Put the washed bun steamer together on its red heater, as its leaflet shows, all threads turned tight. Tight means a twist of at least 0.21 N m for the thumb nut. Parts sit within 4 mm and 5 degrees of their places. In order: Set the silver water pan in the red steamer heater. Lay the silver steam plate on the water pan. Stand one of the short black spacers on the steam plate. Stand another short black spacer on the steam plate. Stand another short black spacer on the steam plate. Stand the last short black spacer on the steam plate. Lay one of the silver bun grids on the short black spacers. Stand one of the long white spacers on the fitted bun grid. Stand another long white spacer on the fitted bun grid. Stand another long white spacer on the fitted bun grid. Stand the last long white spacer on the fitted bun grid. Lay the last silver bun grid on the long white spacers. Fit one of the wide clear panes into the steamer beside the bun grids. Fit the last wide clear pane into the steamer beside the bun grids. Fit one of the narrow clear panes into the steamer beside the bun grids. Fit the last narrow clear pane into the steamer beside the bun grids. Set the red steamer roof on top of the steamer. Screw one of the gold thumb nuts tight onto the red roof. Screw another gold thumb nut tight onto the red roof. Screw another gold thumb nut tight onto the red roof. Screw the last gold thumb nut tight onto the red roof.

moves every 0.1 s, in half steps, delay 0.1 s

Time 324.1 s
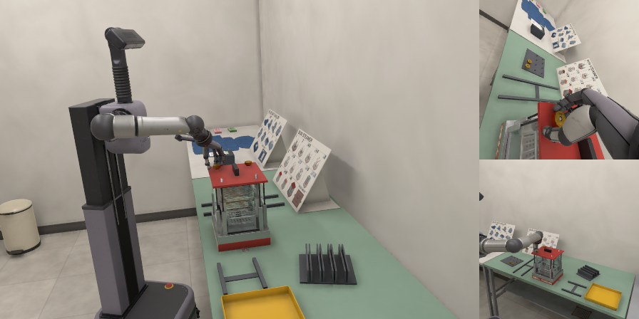C517 R469613606500600500557500582035t513517604i519565606m504564606r490563602e387562569

R511502558r500498500
R437500577e462498489
R397496558e422514475
R424496501t506506500r500501500
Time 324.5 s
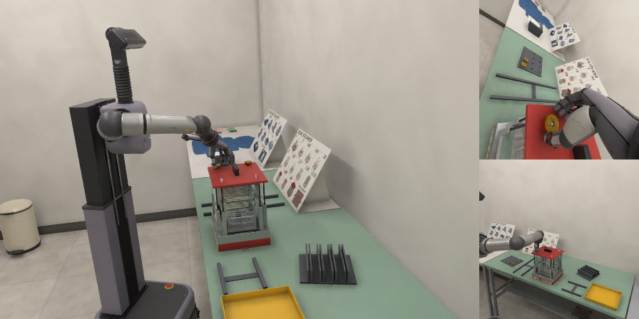C517 R466614613500600500557500582035t510513604i518561606m503561605r490561602e385561569

R487496444
R563500427
R603500446r500499500
R578502501r499493499
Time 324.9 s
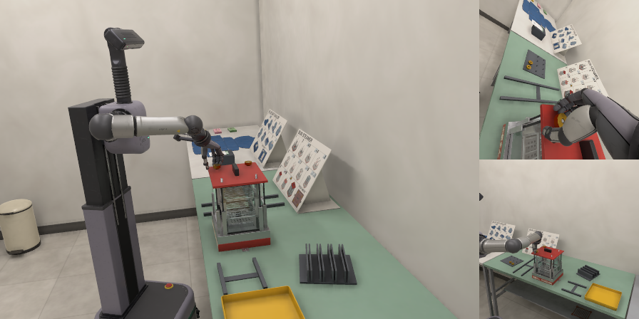C517 R466613608500600500556500583034t513517604i518562606m505566606r490566603e383563568

R517502552m499495499
R439500575m500499500
R397494558
R422496503
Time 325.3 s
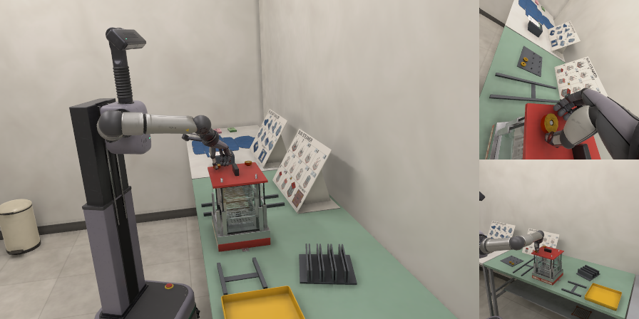C517 R466614613500600500557500582035t508513604i518561606m503561605r490561602e385560569

R485494448t506505500e472518488
R563500429t501501500e542506509
R603502446e580494525
R578504499e566488523
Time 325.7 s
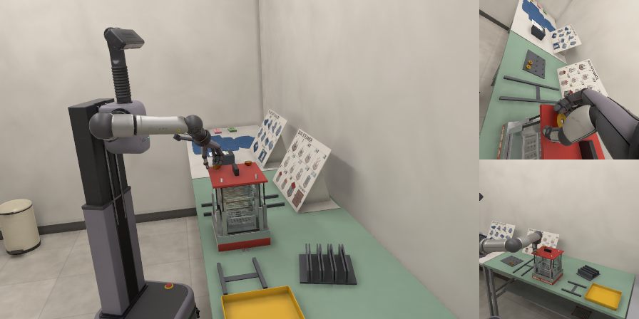C517 R468613607500600500556500583034t513517604i518564606m504565606r490563602e386561569

R517504552e522488510
R439500575
R397494560
R422494503t509504501
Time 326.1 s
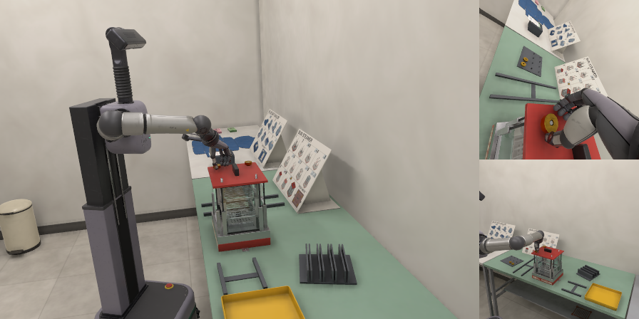C517 R466614613500600500557500582036t507513604i518561606m503561605r490561602e385560569

R481494450
R533502449t502502500
R554506477
R544504497t499500500
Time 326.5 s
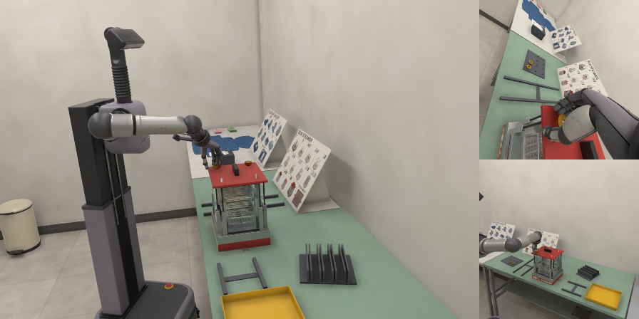C517 R465614609500600500557500582032t513518605i518561606m505564606r490564602e384561568

R528504502r499496500
R510500506r500499500
hold
Rr500501500
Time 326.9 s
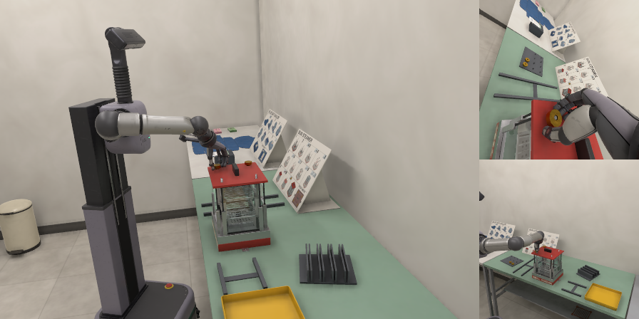C517 R469614609500600500557500582031t512517605i518561606m504561605r490561602e387560569

hold
hold
R500498500t500505500i500495500m500496500r500496500
R500496502t500512500i500488500m500488500r500488500
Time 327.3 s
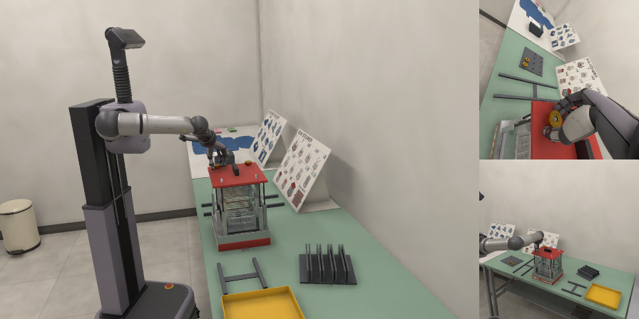C517 R469614609500600500557500582030t512518605i518561606m504561605r489561602e387560569

Rt501511498i500493499m500497499r500493500
Rt503525491i499487495m500494497r500496500
Rt505539479i499479490m500491495
R500496502500502500500t506541476i499476489m500489495
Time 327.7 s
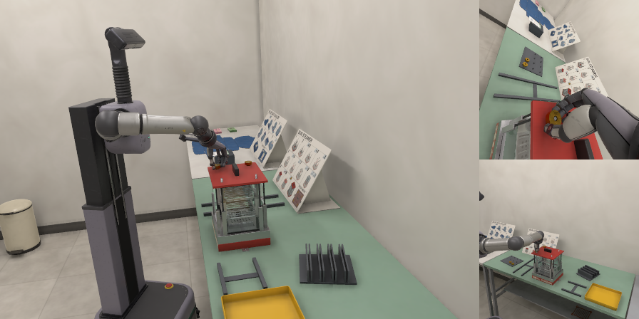C517 R469614608500600500557500582020t512524604i517557605m503556604r489554602e387560569

R500496504500514500500t506540477i499473489m501487496r500498500
R502496506500528500500i498473488m501487495
R502496506500542500500r500498500
R504496504500552500500
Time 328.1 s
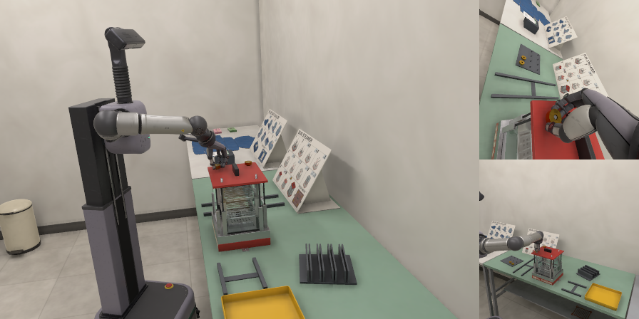C517 R469614608500600500564500577018t512525604i520556605m503555605r489552602e386560569

R504496504500560498500e478488498
R504496502500564498500
R504496502500568498500t511539477
R506494500500566498500
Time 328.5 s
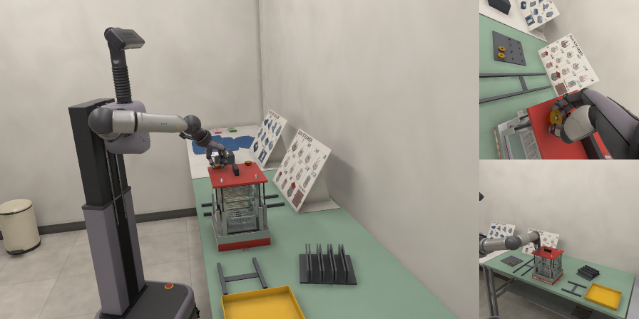C517 R468614609500600500587500549017t505526603i521554605m503557605r489551602e382557569

R506494500500548498500t516539477i495476489m500486494
R506494498500528498500
Rt520539476m500485494
hold
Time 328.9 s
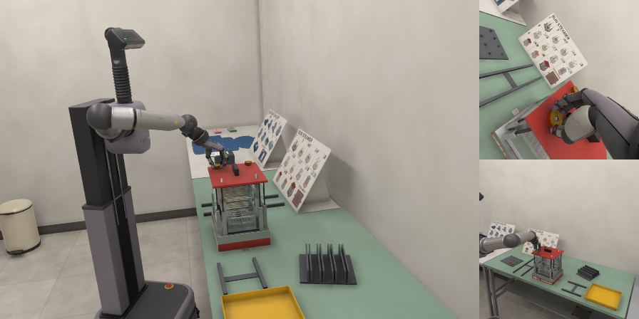C517 R469614609500600500595500531016t503526603i522553605m503557605r489551602e381554570

hold
Rt520539476i495475488
Rt517531485i495479491m502490496
Rt506511497i498493498m501497499
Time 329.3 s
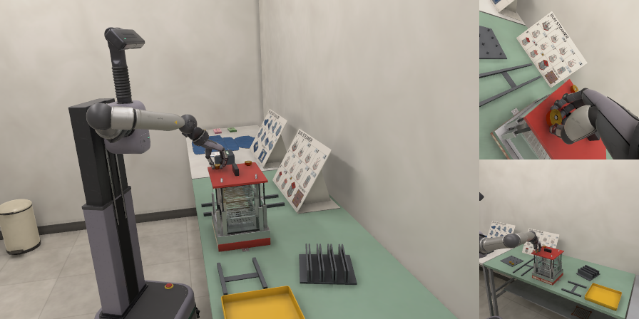C517 R469614608500600500595500530016t505526603i522554605m502555605r489551602e381554570

Rt499500500i500501500m500501500r500501500
R502492504t498498499i497503500m499504500r500503500
R502490504t499498499i499503500m499505500r500504500
R502476510t500497499i500504500m499505500r500505500
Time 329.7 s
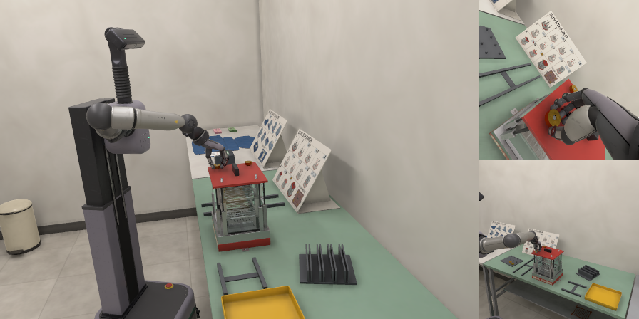C517 R469613608500600500596500530021t504523603i523556605m502558604r489554602e381554570

R500466526500498500500t504487501i498512500m500512501r500513500
R499476566500492500500t508481501i498513500m501513501r500513500
R498500606500488500500t507487501i497510500m501508500r500512500e546470525
R496528634498484500500t505495501i496504500m501503500r500507500e571468535
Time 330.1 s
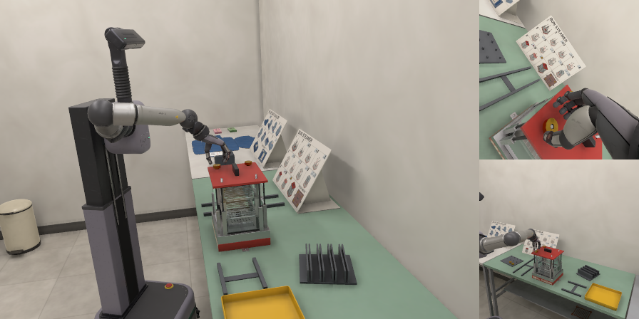C517 R469610616501600500595499532049t510508604i521569605m502570605r489567602e384550572

R496550644500482500500m501500500
R496566644500480500500
R496576642500480500500
R494582640500480500500e609512564
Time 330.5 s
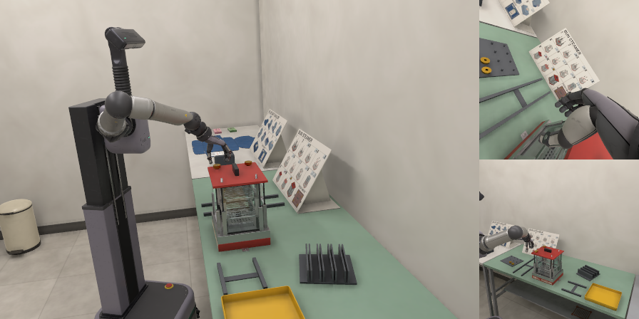C517 R469619638501600499591500542050t512508605i518570605m503570605r489571602e399546580

R494584640502482500500e609532566
R494584640502482500500e607548570
R496584638502482500500e603560574
R496584638502482500500
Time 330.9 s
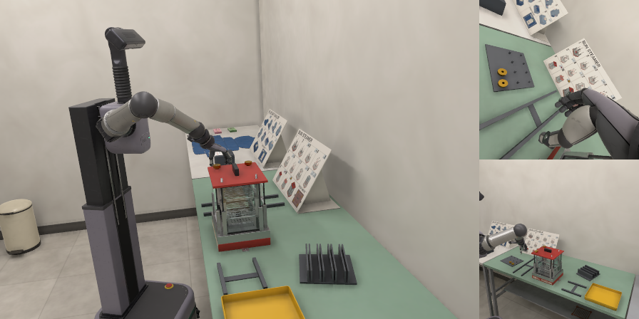C517 R468633660500600499586500551049t512508605i518570605m503570605r489571602e416552591

R496584638502482500500
R496584640502482500500
R496584638500482498500
R496582638500482498500
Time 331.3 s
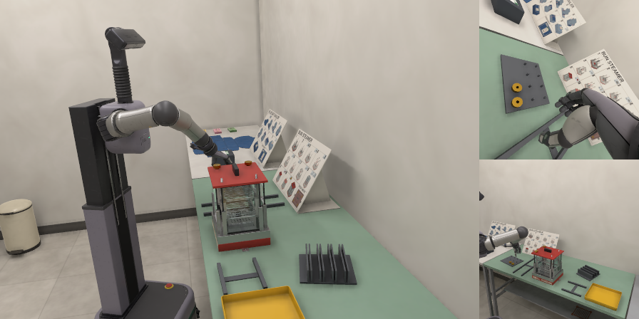C517 R468647681500600499581501559049t512508605i518570605m503570605r489571602e430563606

R494582634500482498500
R494580618502484500500
R496580596502488500500
R497574562
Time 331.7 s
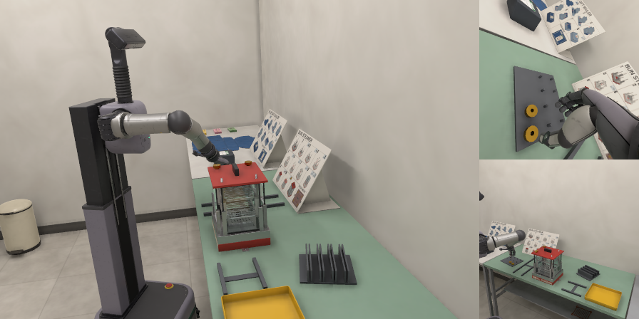C517 R467660701500600500575500566049t512508605i518570605m503570605r489571602e436576623

R497566534500496498500
R498544514
hold
hold
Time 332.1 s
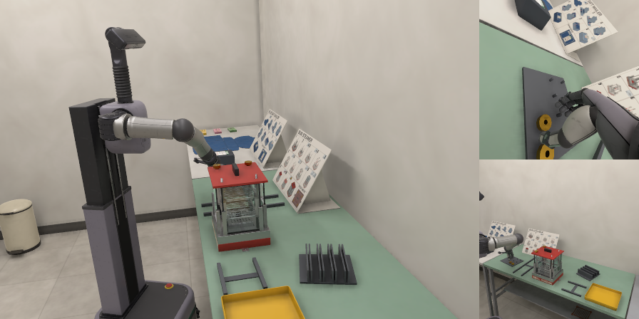C517 R467668705500600500574500567049t512508605i518570605m503570605r489571602e436583628

hold
hold
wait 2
R498522498t500508500i500492500m500492500r500492500
R496542498502500502500t500512500i500488500m500488500r500488500
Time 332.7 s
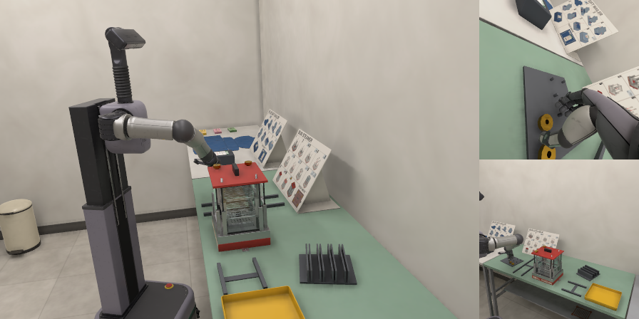C517 R467669705501600500574500567047t512509605i518569605m503569605r489569602e436584628

R496542498i500488500m500488500r500488500
Rt500511500i500488500m500488500r500488500
R498508500500500500500t500510500i500494500m500495500r500494500
Rt500501500i500499500m500495500r500495500
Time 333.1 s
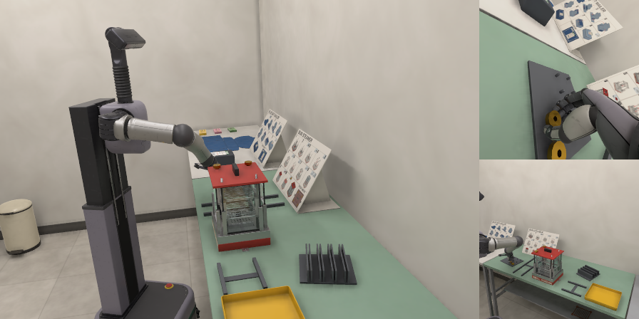C517 R467674705500600501574500567023t512520605i518556606m503556606r489556603e436588628

Rt501510497i499495498m500498498r500495500
Rt502520493i499488496m500494497
Rt503528488i499484494m500492496
R498496502t503526490
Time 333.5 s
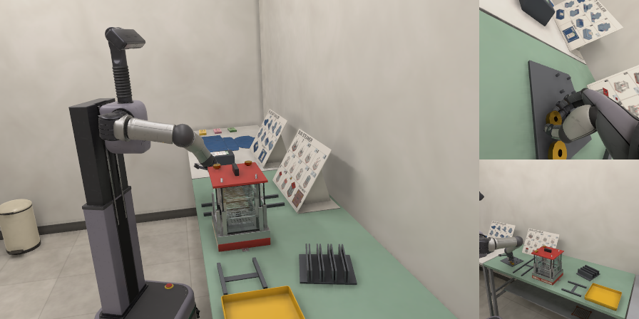C517 R467674705500600500574500567020t513523604i518555605m503556605r489550603e436588628

R500472502t503526490i499482494m501489497r500498500
R500440500m501489496
R502400490500498500500
R500374474
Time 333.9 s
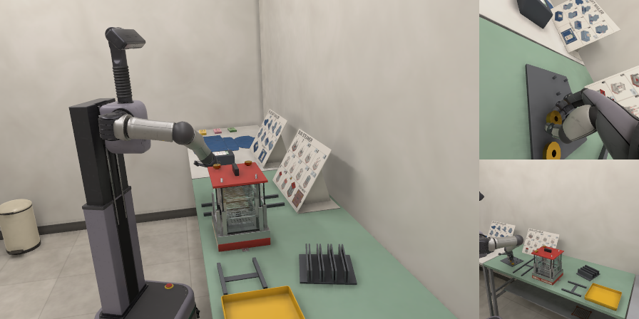C517 R467667704500600500574500567019t513523604i518555605m503555606r489548603e436582627

R501370442500494500500
R503378410500490500500
R504388386500488500500
R504392376500486500500
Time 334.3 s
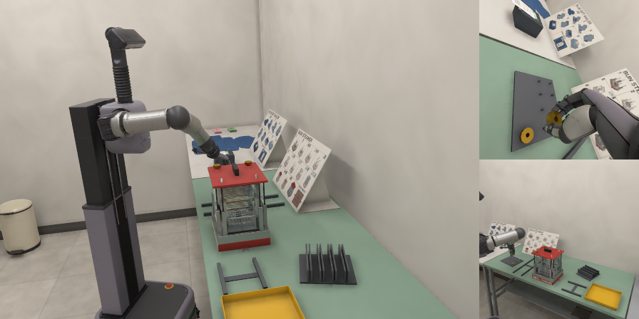C517 R468648692500600500571500571019t513523604i518554605m503555605r489548603e433563615

R504392374500486500500
R504392374500486500500e415386425
R506392374500488500500e408432403
R506392374500488500500e406486380
